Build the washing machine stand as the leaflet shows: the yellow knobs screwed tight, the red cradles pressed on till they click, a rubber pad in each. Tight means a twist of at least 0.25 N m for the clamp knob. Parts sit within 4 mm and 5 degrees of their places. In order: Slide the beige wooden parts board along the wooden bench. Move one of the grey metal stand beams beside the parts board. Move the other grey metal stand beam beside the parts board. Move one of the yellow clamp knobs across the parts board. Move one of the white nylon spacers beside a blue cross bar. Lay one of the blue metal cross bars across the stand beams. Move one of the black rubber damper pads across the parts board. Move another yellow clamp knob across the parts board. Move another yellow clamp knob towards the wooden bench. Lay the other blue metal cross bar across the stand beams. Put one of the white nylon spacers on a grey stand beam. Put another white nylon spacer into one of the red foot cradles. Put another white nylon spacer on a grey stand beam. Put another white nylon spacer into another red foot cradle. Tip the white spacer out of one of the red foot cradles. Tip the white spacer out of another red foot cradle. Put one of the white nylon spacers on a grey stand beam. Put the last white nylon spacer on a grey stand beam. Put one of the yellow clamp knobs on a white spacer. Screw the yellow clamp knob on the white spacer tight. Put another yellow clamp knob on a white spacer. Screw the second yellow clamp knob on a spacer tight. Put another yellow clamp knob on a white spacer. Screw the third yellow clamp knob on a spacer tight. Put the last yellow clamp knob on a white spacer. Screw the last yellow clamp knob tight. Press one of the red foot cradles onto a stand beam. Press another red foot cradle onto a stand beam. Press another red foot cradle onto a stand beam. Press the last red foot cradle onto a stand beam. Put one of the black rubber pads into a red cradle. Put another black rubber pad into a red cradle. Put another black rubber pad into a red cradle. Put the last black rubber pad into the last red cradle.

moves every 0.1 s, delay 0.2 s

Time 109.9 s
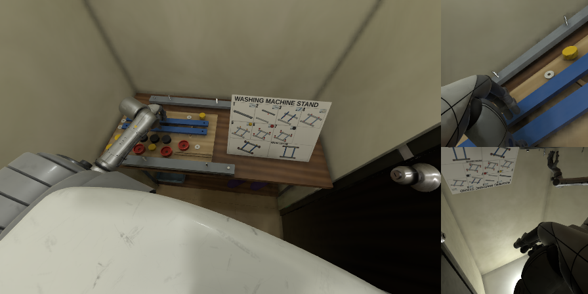C558 R571632213549418528441491580104t509490633i525612635m507613635r489613631e533604137 L423660388499600500491500400042t514478634i524421635m506420636r488419631e391624282

L500522499
L501517499
L501511499
L501505500
hold
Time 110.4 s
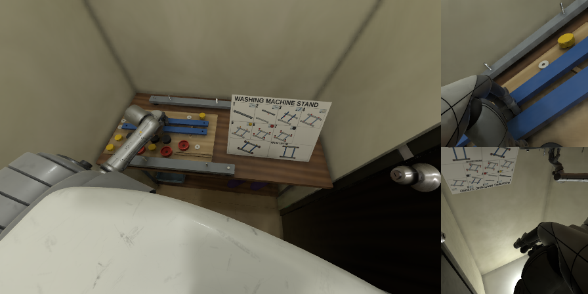C558 R571632213549418528441491580104t509490633i525612635m507613635r489613631e533604137 L423671387499600500491500400042t514478634i524421635m506420636r488419631e394626279

hold
Lm500498500
Lt500499500i500501500m500501500r500502500
Lt501495500i500505500m500505500r500505500
Lt501492500i500508500m500508500r500508500
L500503499t502490500i500510500m500510500r500510500
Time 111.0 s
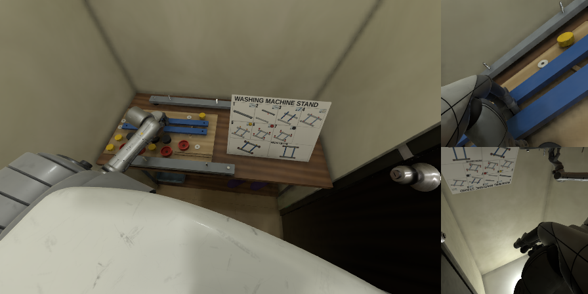C558 R571632213550418528441491580104t509490633i525612635m507613635r489613631e533604137 L423672388499600501491501400040t514478634i524421635m506422635r488420631e394627279

Lt500491498i500504499m500500499r500503500
Lt502474492i499511496m500503498r500504499
Lt505460483i498519493m500507496
Lt504460483i498521493m500509497r500507498
L501501500499500499500t505459482i498524492m499513496
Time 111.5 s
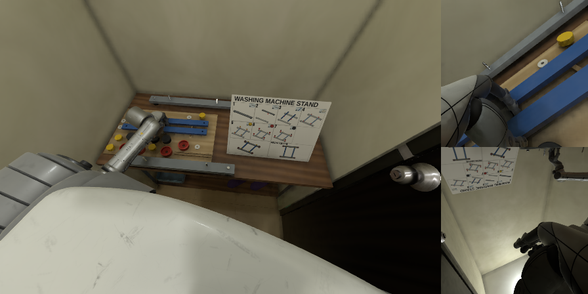C558 R571632213550418528441491580104t509490633i525612635m507613635r489613631e533604137 L423672388499600501491501400031t515473634i525426635m507425635r488426632e394627279

L501495500t505460483
L502488500499501500500t505460483
L508480500500505500500t505459482
L516476498500510500500t505459482m500512496
L529477497500519500500t505459482
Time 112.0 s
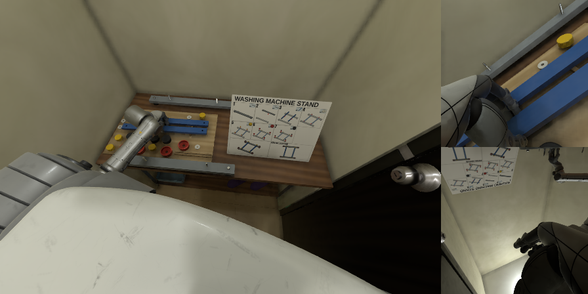C558 R571632212549418528441491580104t509490633i525612635m507613635r489613631e533604137 L424669387500600500489500401030t515472634i526426635m506426635r488426632e393626279

L539481496500526500500t505459482
L545485496500530500500t504459482i497524492
L547487496500531500500t504459482
L547487496500531500500t504459482
L547486495499531499500t504459482
